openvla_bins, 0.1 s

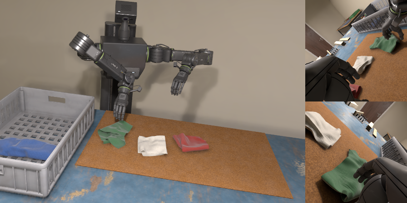R -156 75 1608, -11 94 32, -10 30 -95, 54, tips 13 6 105, 18 73 106, 3 72 105, -11 73 102, -23 74 92. L 121 -50 1659, -18 95 27, 42 -17 89, 40, tips 13 -13 104, 18 -66 105, 3 -65 105, -11 -66 102, -23 -68 92. Base. Camera 807, 10 -90 -41

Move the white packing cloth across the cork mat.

131 124 123 128 127 128 171 128 128 128 128 128 128 128 128 128 128 128 128 128 128 128 128 128 128 128 128 128 127 128 128 128 128 128 128 128 128 128 128 128 128 128 128 128 128 128 128
